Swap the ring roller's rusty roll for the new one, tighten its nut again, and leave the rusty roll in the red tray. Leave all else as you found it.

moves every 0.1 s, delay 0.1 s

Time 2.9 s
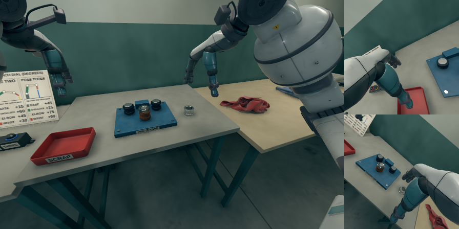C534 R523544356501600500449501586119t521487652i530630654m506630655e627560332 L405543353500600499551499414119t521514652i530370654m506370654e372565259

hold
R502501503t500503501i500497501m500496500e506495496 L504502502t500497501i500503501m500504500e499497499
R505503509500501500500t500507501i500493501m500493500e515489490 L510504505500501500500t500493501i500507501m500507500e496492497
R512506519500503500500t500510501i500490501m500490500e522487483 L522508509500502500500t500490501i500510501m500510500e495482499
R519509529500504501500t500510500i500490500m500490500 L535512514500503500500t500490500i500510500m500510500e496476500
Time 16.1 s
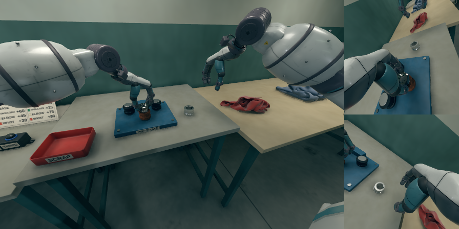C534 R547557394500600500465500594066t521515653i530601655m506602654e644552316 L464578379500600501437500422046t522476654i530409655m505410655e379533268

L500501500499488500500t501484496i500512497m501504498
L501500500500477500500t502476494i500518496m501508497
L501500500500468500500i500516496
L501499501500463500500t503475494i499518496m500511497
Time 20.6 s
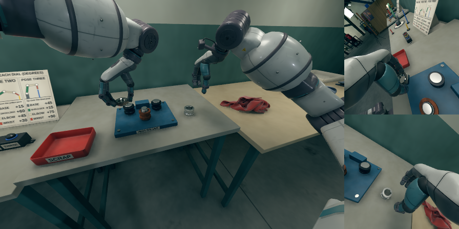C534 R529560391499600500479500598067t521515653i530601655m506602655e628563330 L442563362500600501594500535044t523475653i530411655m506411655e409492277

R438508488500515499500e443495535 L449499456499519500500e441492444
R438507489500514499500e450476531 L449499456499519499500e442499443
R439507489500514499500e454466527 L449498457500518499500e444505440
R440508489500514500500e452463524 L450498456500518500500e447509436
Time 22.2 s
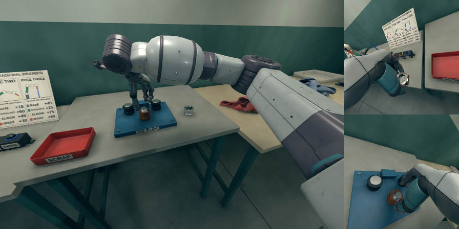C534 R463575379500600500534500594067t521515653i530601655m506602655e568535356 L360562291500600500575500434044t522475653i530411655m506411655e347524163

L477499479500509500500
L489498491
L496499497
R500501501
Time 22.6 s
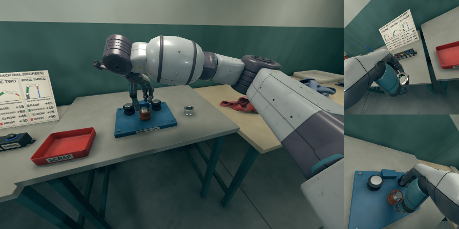C534 R463575379500600500533500594067t521515653i530601655m506602654e568535356 L349562282500600500566500424044t522475653i530411655m506411655e349533150

hold
L501499500500501500500
hold
hold
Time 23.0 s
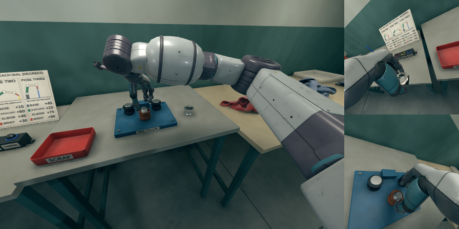C534 R463575379500600500533500594067t521515653i530601655m506602655e568535356 L349562282500600500565500424044t522475653i530411655m506411655e349533149

R500508501e501494499
R499516501e502491499
R500521501e502490499
R500522500t500502500i500498500m500498500e502491499
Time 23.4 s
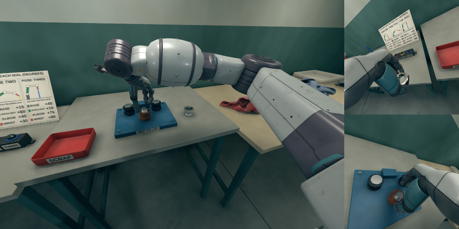C534 R463578380500600500533500594067t521515653i530601655m506602655e568534356 L349562282500600500565500424044t522475653i530411655m506411655e349533149

R500516501t500505500i500495500m500495500e501488498
R500510500t500508500i500492500m500492500e501490499 L500499500
R501506499t500510500i500490500m500490500e500492499 Le500500500
Rt500511500i500489500m500489500e500493499
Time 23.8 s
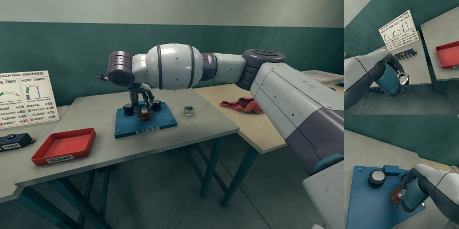C534 R463585380500600500533500594057t522519653i530596655m506597655e569529355 L349562282500600500565500424044t522475653i530411655m506411655e349533149

R499497501t500499500i500499500m500500499
Rt501509498i500496498m500498498
Rt501519496i500490497m500495498
Rt501526495i500485497m500492498
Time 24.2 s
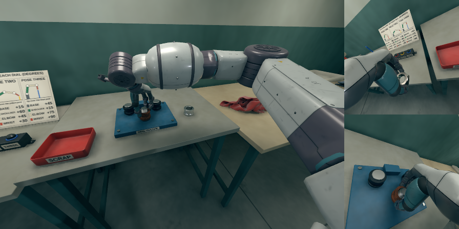C534 R463586380500600500533500594051t522522653i530592655m506594654e569527355 L349562282500600500565500424044t522475653i530411655m506411655e349533149

Rt501524495
Rt501526495i499483497m501490498
hold
R500495500
R500488500t502526494m500490498
R500476500e500482497 Le500501500
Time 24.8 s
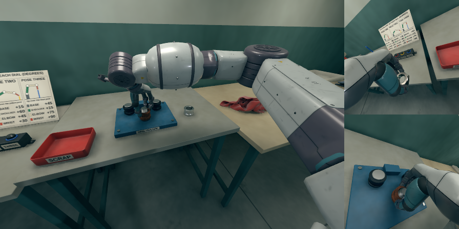C534 R463586380500600500533500594048t522523653i530591654m506593654e569527355 L349562282500600500565500424044t522475653i530411655m506411655e349533149

R500463499e499468494
R499452498e499466493
R498451497500499499500e499473494
R489463492500497499500e490480496
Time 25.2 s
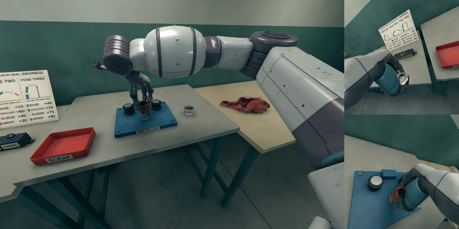C534 R463573380499600500533500594048t522523653i530591655m505593655e569517353 L349562282500600500565500424044t522475653i530411655m506411655e349533149

R473478484500493500500
R457492474500490500500
R448501468500488500500
R444505465500486500500
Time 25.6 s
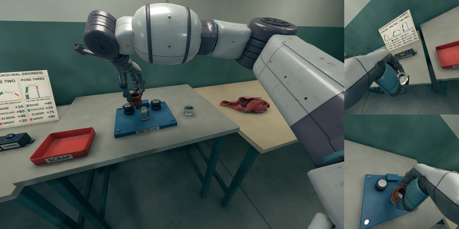C534 R453562374500600500525500597048t522523653i530591655m505593655e561511352 L349562282500600500565500424044t522475653i530411655m506411655e349533149

R444506465500486500500
R444506464500486500500e453497496
R443505464501486500500e451498494
R443505464501486501500e451499492
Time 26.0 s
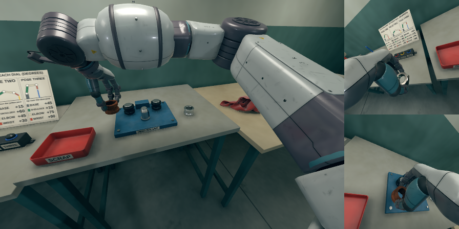C534 R430565359501600500506500600048t522523653i530591655m505593655e542511352 L349562282500600500565500424044t522475653i530411655m506411655e349533149

R443505465500486501500e454501491
R444506465500487501500e454502489
R444506465500487501500e453503487
R450509469500488501500
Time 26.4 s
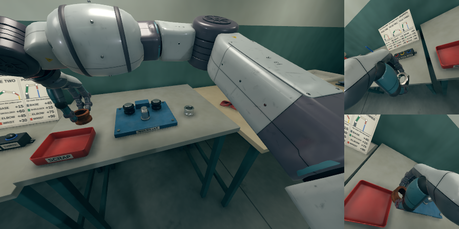C534 R407568345501600500487500599048t522523653i530591655m505593655e522511348 L349562282500600500565500424044t522475653i530411655m506411655e349533149

R461516476500490501500
R477522486500494501500
R491522495
R499515500
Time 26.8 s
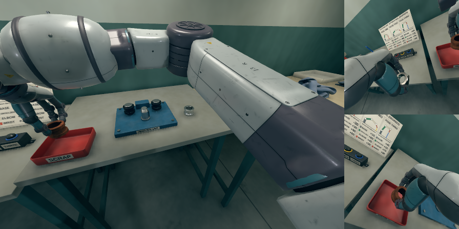C534 R391575335501600500473500596048t522523653i530591655m505592655e508515344 L349562282500600500565500424044t522475653i530411655m506411655e349533149

hold
R501500500
hold
hold
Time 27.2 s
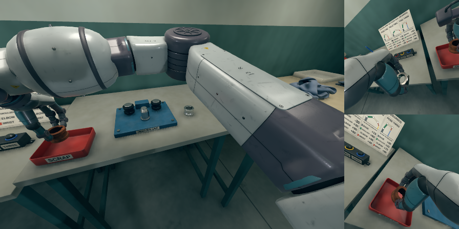C534 R390579334500600500473500596048t522523653i530591655m505593655e508517344 L349562282500600500565500424044t522475653i530411655m506411655e349533149

hold
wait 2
R504507499
R507516498t501526494m501490497
R507526499
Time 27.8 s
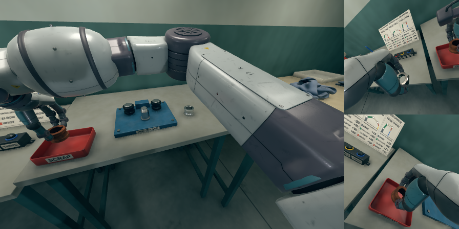C534 R391580335500600500473500596048t522523653i530591655m505593655e508517344 L349562282500600500565500424044t522475653i530411655m506411655e349533149

R503528500
R501525500
R500516499
R500508500
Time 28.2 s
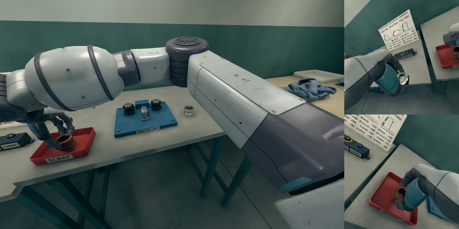C534 R392591334500600500473500596048t522523653i530591655m506593655e508523346 L349562282500600500565500424044t522475653i530411655m506411655e349533149

R501505500t500520496i500488498m501492498
Rt500507499i500496499m500497499
Rt500499500i500501500m500501500
hold
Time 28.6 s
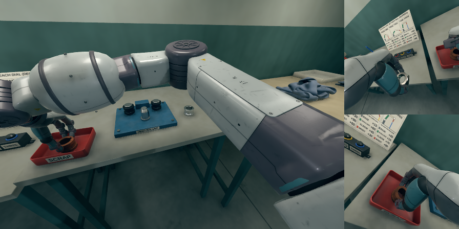C534 R392593334500600500473500596050t522523653i530592655m506593655e508524346 L349562282500600500565500424044t522475653i530411655m506411655e349533149

Ri500501500m500501500
Rt500499500m500501500
Rt500498500i500503500m500503500
R500500500t500494500i499507500m500506500
Rm500505500
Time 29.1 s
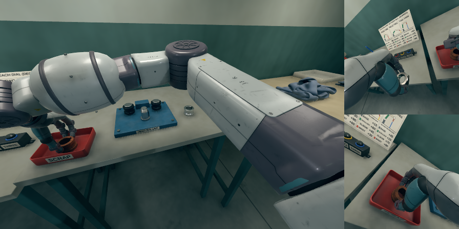C534 R392593334500600500473500596054t522520653i530594655m506595655e508524346 L349562282500600500565500424044t522475653i530411655m506411655e349533149

Rt500497500
Ri500501500
hold
Rt500501500
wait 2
R500491500
R500481499
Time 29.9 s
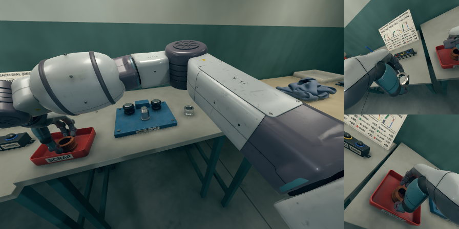C534 R392593334500600500473500596063t522516653i529600655m506600655e508524346 L349562282500600500565500424044t522475653i530411655m506411655e349533149

R500467499
R502459500t500498500i500502500m500501500
R506456503500501500500
R514462506500503500500m500501500
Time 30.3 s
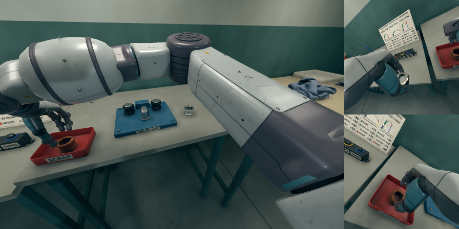C534 R392582334500600500473500596064t522516653i529600655m506600655e509519345 L349562282500600500565500424044t522475653i530411655m506411655e349533149

R528474513500507500500
R543484521500511500500
R555493528499515500500
R561498530499516499500e547495511
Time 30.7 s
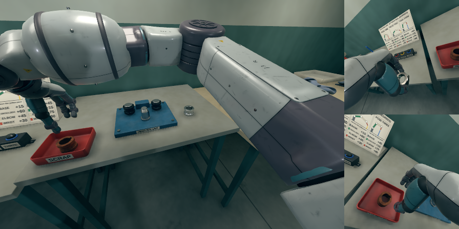C534 R403570339500600501482499598066t522515653i529602655m506601655e519513347 L349562282501600500565500424044t522475653i530411655m506411655e349533149

R563500531500517499500
R563500530500517499500
R563500530500517499500e551495505
R564500531499517499500e552484499
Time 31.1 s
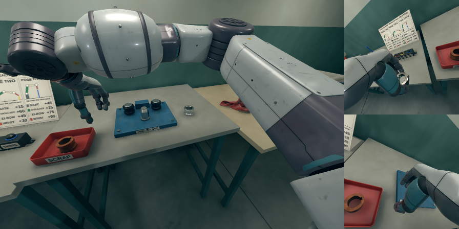C534 R428569351499600500505500600066t522515653i529602655m506601655e539512352 L349562282501600500565500424044t522475653i530411655m506411655e349533149

R564500532499517499500e552488498
R564499531500517499500e551499499
R564500531500517499500e549504498
R564501531500517499500e549505496
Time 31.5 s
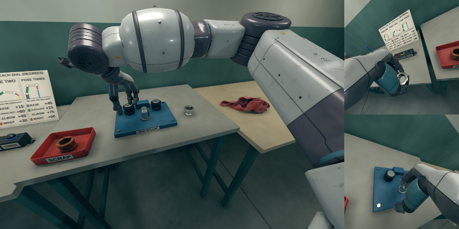C534 R453569364499600500528500596066t522515653i529602655m506601655e560509352 L349562282501600500565500424044t522475653i530411655m506411655e349533149

R564501531500517499500e548508495
R564500531500517499500e547508493
R563500531500517499500e545507491
R563500531500517499500e542508490
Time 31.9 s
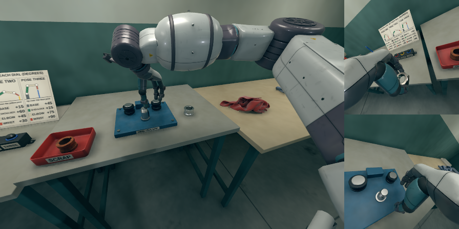C534 R479569376499600500550500587066t522515653i529602655m506601655e581512350 L349562282500600500565500424044t522475653i530411655m506411655e349533149

R563500531500517499500e542510489
R564500531500517499500e539510488
R563501531500516499500e538510487
R559502529500515499500e532510488
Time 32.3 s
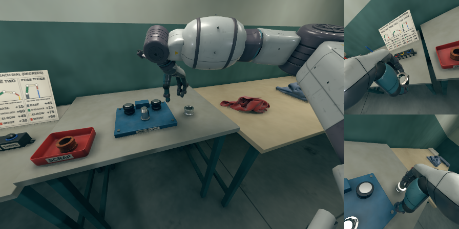C534 R504569388499600500569501573066t522515653i529602655m506601655e598516345 L349562282501600500565500424044t522475653i530411655m506411655e349533149

R545512522500512500500e524511491
R530522514500508500500
R513526507500504499500
R504522503
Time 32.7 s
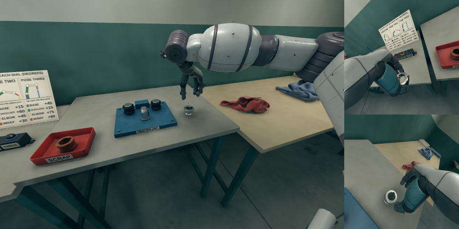C534 R523573398499600499580501560067t522515653i529602655m506601655e609520341 L349562282500600500565500424044t522475653i530411655m506411655e349533149

R499514500
hold
hold
hold
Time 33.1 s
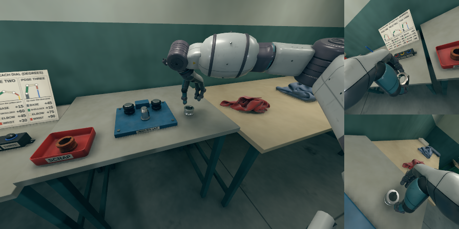C534 R525579398500600499581500559067t522515653i529602655m506601655e610523341 L349562282500600500565500424044t522475653i530411655m506411655e349533149

hold
hold
hold
R499505502
R497511504
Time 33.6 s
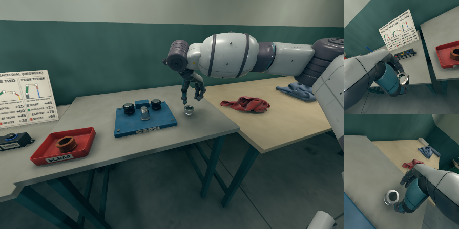C534 R525579398500600500581500559067t522515653i529602655m506601655e609523341 L349562282500600500565500424044t522475653i530411655m506411655e349533149

R495519506501500500500
R494523507
R496524505
R498522503t500502500i500498500m500498500
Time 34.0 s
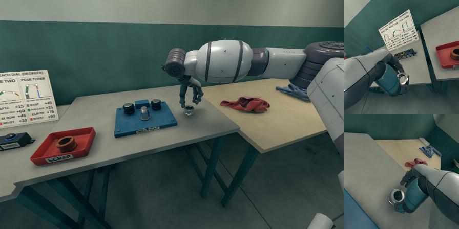C534 R523587401500600500581500559067t522515653i529602655m506601655e607525343 L349562282500600500565500424044t522475653i530411655m506411655e349533149

R500517501t500505500i500495500m500495500
R500512500t500509500i500492500m500491500e498501501
R500506499t500511500i500490500m500490500
Rt500505500i500489500m500489500
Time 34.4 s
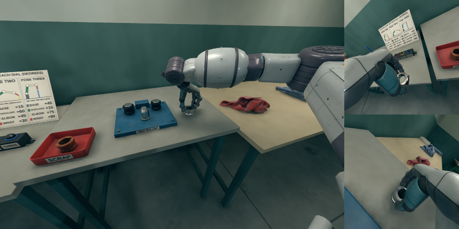C534 R522594401500600500581500559054t522520653i529595655m506594655e606527344 L349562282500600500565500424044t522475653i530411655m506411655e349533149

Rt500499500i501500500m500499500
R500501500t500509498i500495499m500497498
Rt501521496i500490497m500495497
Rt502527494i499485496m501492497
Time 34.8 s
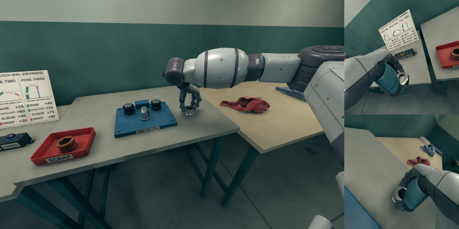C534 R522594401500600500581500559051t522521653i530592655m505592655e607527344 L349562282500600500565500424044t522475653i530411655m506411655e349533149

Ri499486497m501491498
Rt502526495i499484497m501489498
Rt501526495
R501496500
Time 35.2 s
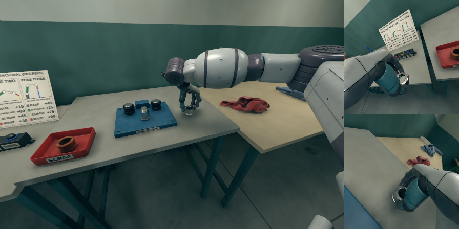C534 R522594401500600501581500559049t522523653i530591654m505592654e606527344 L349562282500600500565500424044t522475653i530411655m506411655e349533149

R500489500
R500476500500501500500
R500462499
R499453498
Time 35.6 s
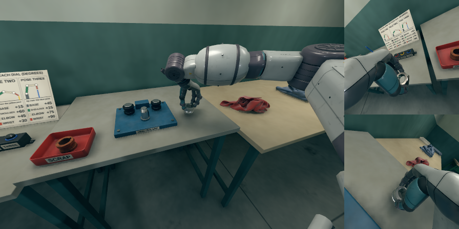C535 R522588401500600500581500558049t522523653i530591654m505592655e607526343 L349562282500600500565500424044t522475653i530411655m506411655e349533149

R497451498e495480498
R490458496500501500500
R479466493500502500500
R465478488499502499500e469481509
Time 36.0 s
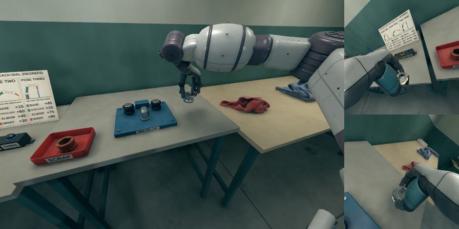C534 R520570400499600501582500558049t522523653i530591654m505592655e605519343 L349562282500600500565500424044t522475653i530411655m506411655e349533149

R453488483499502499500e458478511
R445494480500503499500e451477511
R442497479500503500500e447479510
R441497479500503500500e445480508
